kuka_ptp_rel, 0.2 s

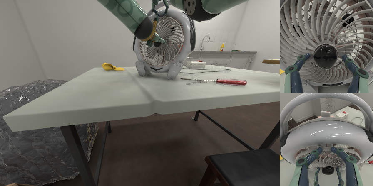R joints 97 7 -27 55 -7 -97 129, 635 -207 1040, 64 -49 -58, -60 -80 1, 14, tips 0 -12 97, 0 13 97. L joints 118 -12 -130 59 1 -24 -149, 610 -190 927, 79 -59 -14, -61 -75 -24, 58, tips 0 35 96, 0 -35 97. Torso joints 214. Head -10 23. Camera 132 -17 877, 90 -17 -39, -18 -98 0

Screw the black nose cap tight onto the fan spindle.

R: PTP_REL {A1 -0.01, A2 0.02, A3 0.01, A4 0.06, A5 0.00, A6 -0.03, A7 -0.01}
R: GRIP(13.2)
R: SET_thumb({thumb_x 0.0, thumb_y -0.7, thumb_z -1.0})
L: PTP_REL {A1 -4.76, A2 2.85, A3 9.29, A4 -0.19, A5 3.22, A6 -0.53, A7 9.26}
L: GRIP(58.1)
